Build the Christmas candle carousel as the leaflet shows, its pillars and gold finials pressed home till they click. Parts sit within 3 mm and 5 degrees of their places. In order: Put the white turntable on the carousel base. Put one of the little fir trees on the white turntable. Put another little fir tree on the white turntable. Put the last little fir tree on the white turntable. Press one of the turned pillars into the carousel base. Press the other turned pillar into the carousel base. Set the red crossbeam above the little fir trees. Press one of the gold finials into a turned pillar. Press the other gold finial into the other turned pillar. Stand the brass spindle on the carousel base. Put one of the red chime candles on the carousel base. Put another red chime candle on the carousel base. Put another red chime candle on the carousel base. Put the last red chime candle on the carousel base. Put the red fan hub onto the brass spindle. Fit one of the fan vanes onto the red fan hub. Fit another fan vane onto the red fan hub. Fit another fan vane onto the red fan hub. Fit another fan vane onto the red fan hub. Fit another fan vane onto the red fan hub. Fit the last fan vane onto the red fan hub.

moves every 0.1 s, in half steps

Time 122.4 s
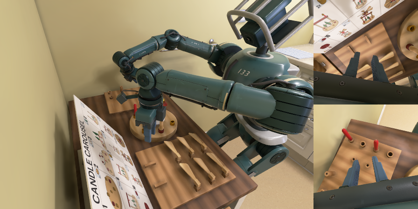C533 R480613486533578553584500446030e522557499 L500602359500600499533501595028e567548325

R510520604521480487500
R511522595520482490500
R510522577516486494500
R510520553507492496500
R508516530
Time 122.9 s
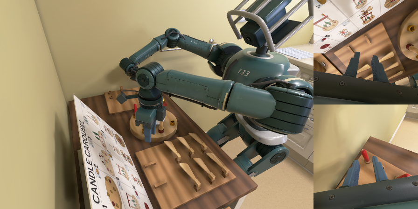C533 R483619509531566569591500459030e524558511 L500602359500600499533501595028e567548325

hold
R501502501
hold
hold
R502508511
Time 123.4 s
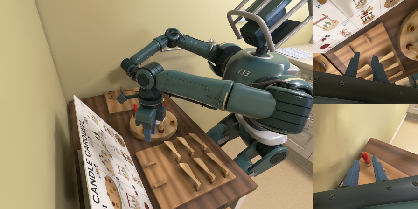C533 R483620511531566569591500459030e524558512 L500602359500600499533501595028e567548325

R506516522501498501500e505496512
R510524526
R511524525500500500500
R510522523
R509518519
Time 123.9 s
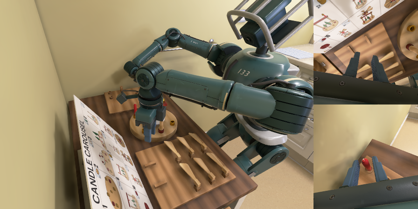C533 R486626517530566569592500460030e525559516 L500602359500600499533501595028e567548325

hold
hold
R500500500
R500500500500500500479
hold
hold
